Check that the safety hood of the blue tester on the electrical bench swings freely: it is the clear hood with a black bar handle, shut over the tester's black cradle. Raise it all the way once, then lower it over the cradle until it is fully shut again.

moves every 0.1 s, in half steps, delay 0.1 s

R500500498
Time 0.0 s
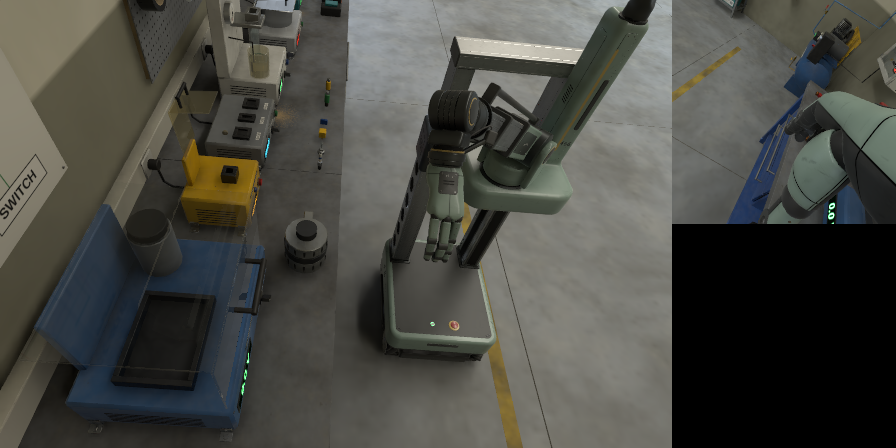C550 R565657377500600500497500400096t515488623i521606624m504606625r487607622e577619420

R496502498498504504500t500503501i500497501m500496500r500496500
R492504496494510508500t500507501i500493501m500493500r500493500
R484508494490518516500t500510501i500490501m500490500r500490500
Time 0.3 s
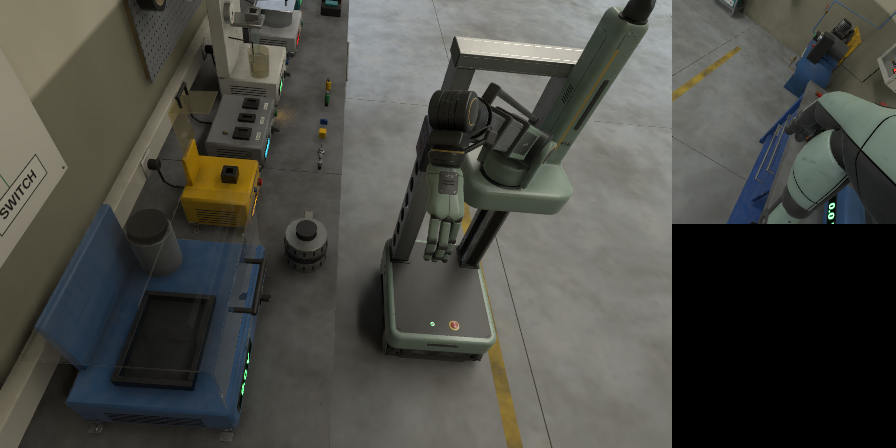C550 R565657377499600499496499400096t515489623i521604625m504604625r488604622e578620420

R478512490484526522500t500511500i500490500m500489500r500490500
R472516490482530526500t500511500i500490500m500489500r500489500
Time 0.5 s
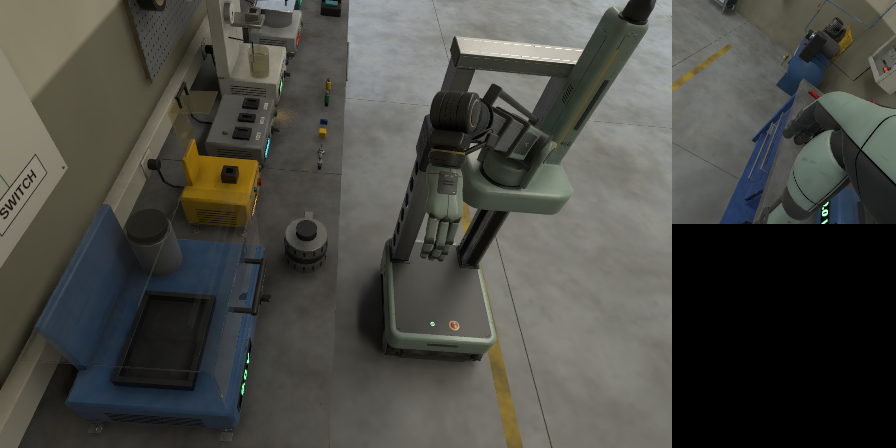C550 R563658376495600496491496401086t515496624i521597626m504598625r488598622e581622422

R470516490480532526500t500511500i500490500m500489500r500489500
R468516490478532526500t500511500i500489500m500489500r500489500
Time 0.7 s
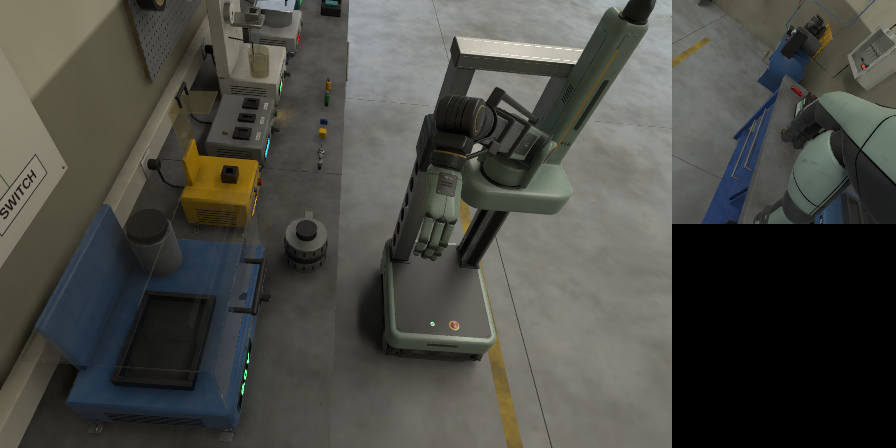C550 R561659375486599492482490402073t515503624i521590625m504591625r488591622e584625423

R466516488478532526500t500511500i500489500m500489500r500489500
R466516488478534526500t500511500i500489500m500489500r500489500
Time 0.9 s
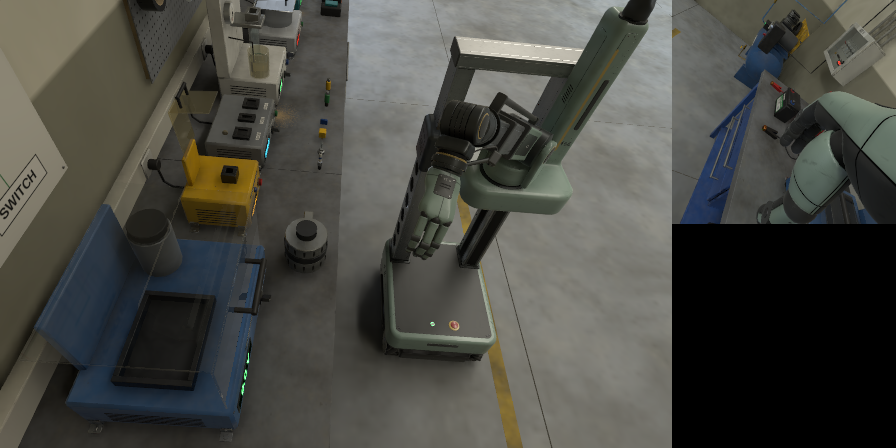C550 R558660375480597489476484404063t515508624i521585626m504586625r488586622e586627424

R462518490478534524500t500506500i500497500m500498500r500495500
R462518490476534524500t501521496i500489498m500494498r500496500
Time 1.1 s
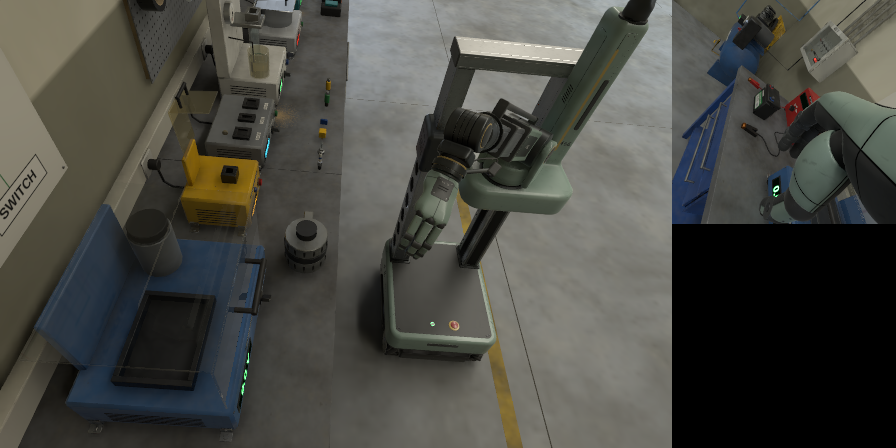C550 R554662373470594484466474410046t515516624i521577626m504577625r488577622e591634424

R460518492476532524500t500499500i500498500m500498500
R458518492474532524500t500499500m500497500
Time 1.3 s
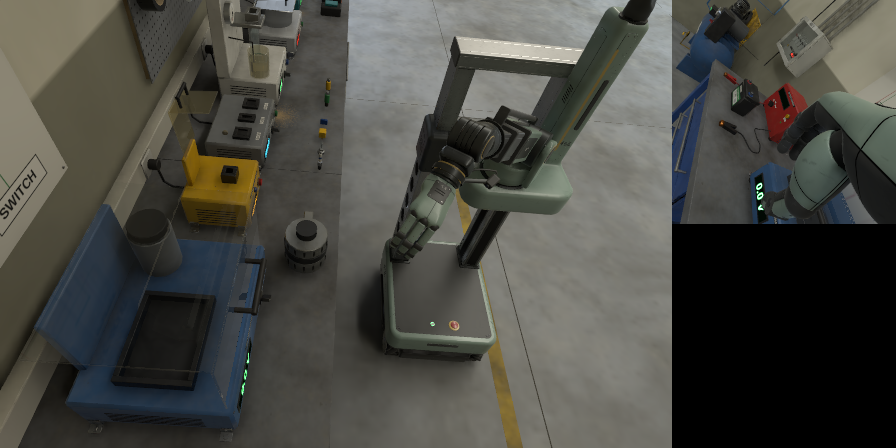C550 R551663373464591482461467414041t515521624i521576625m504577625r488577622e592636424

R454518492474532522500
R452520492474532522500
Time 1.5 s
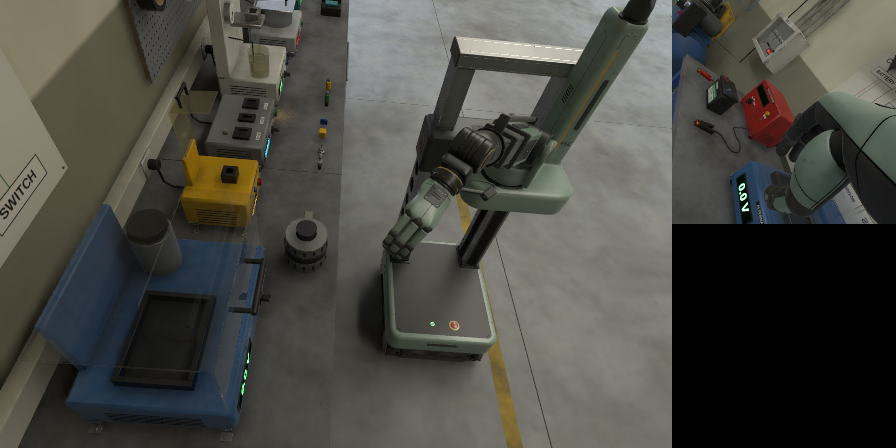C550 R546665372454586478455456422039t515520624i521574625m504575625r488575622e594644424

R450522492474532522500
R448522492472530522500
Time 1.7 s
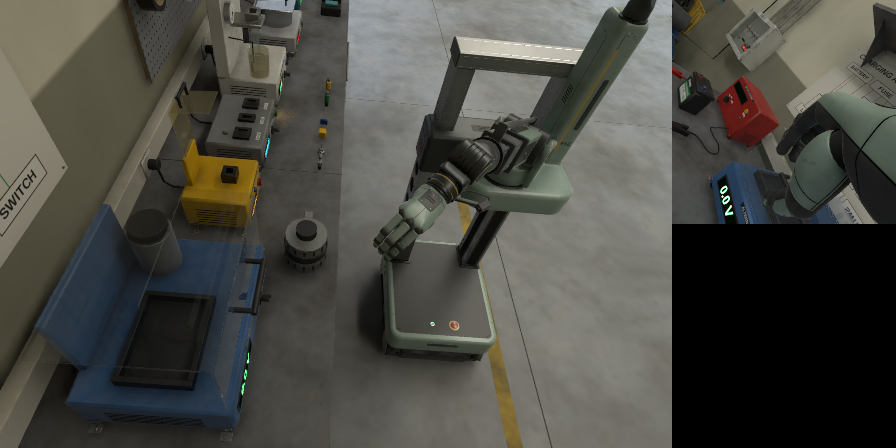C550 R542666372447581477450448431040t515520624i521574626m504575625r488575622e595649422

R444522494470530522500
R440524494470528522500
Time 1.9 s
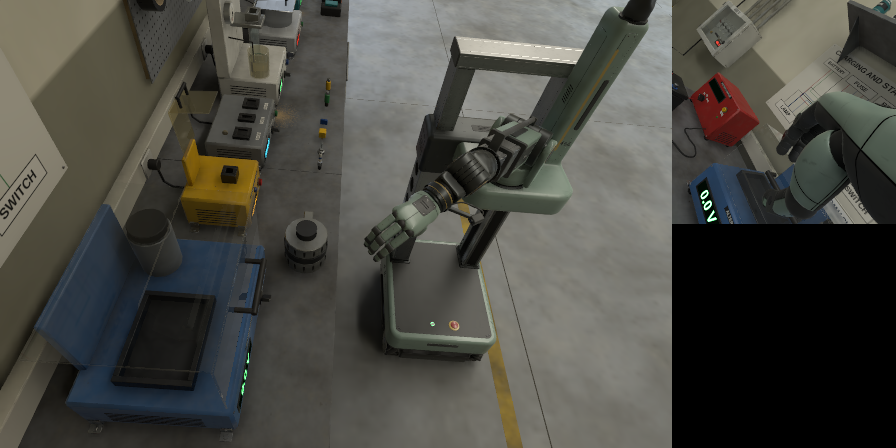C550 R538667371441577476449441438040t515520624i521574626m504575625r488575622e595652422

R436526496468528522500
R432528498468526522500
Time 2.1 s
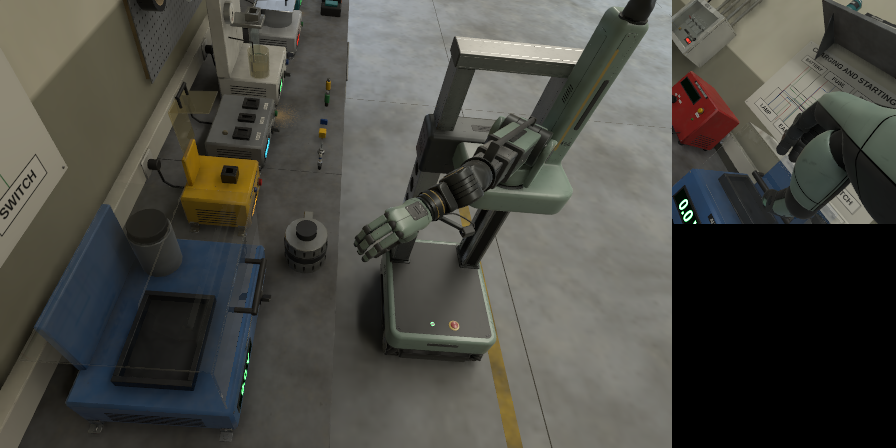C550 R533669371434571474448433448040t515520624i521574626m504575625r488575622e594658420

R426528498468524524500
R420530500468522526500
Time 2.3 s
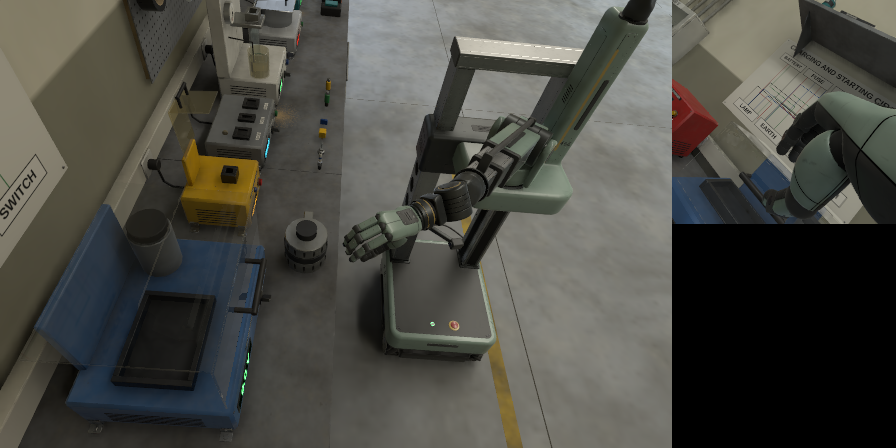C550 R527671371428564474448425459040t515520624i521574626m504575625r488575622e591665418

R416532502466520526500
R410534504466516528500
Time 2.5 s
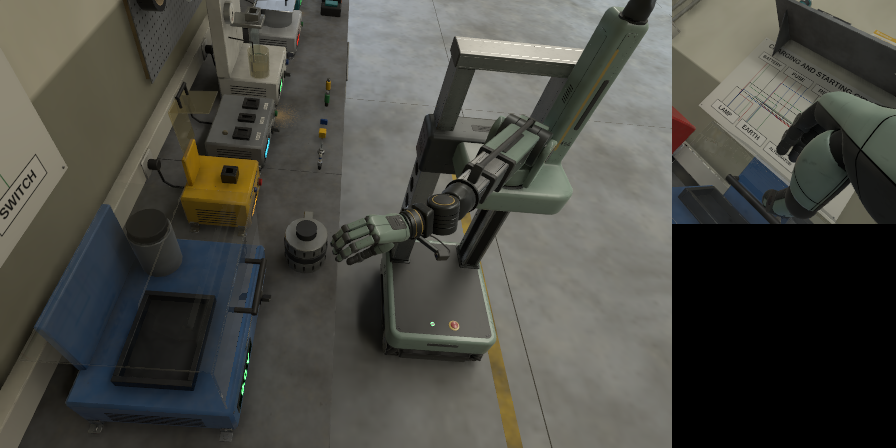C550 R518674371420554473453416472040t515520624i521574626m504575625r488575622e585675414

R404536506466512530500
R404536508470510532500
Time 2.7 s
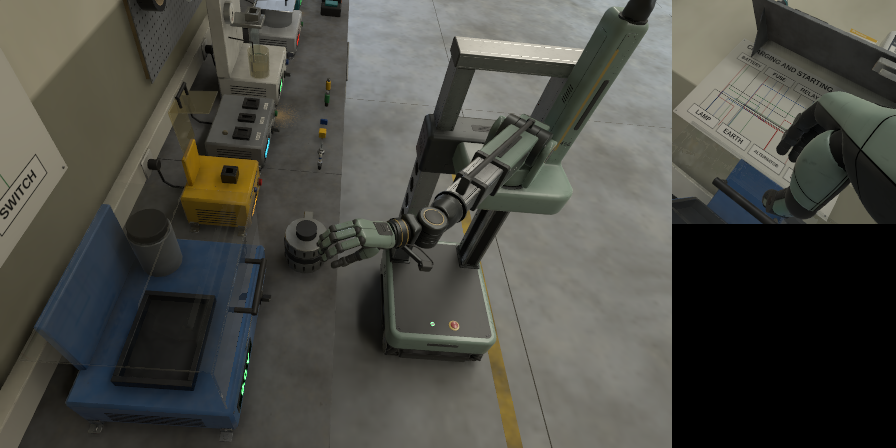C550 R510677371415545472459411483040t515520624i521574626m504575625r488575622e578683412

R412536508474506530500
R426530508480504526500
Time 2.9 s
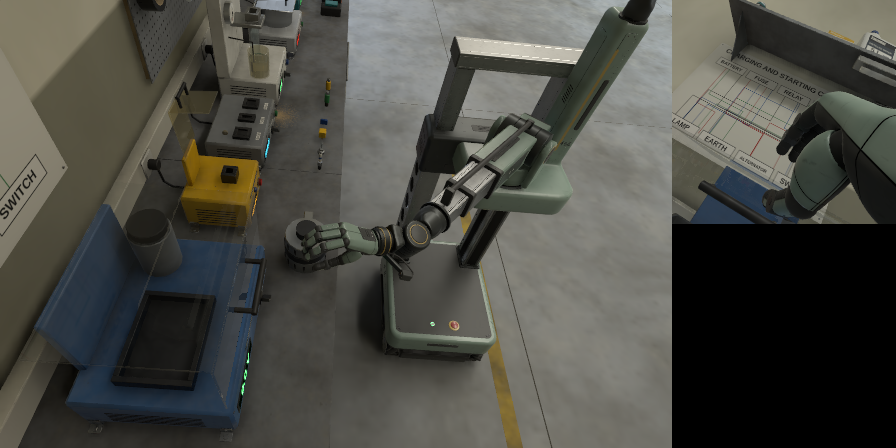C550 R504679372412537471465407490040t515520624i521574626m504575625r488575622e574687411

R440524508486502520500
R460516504492502514500
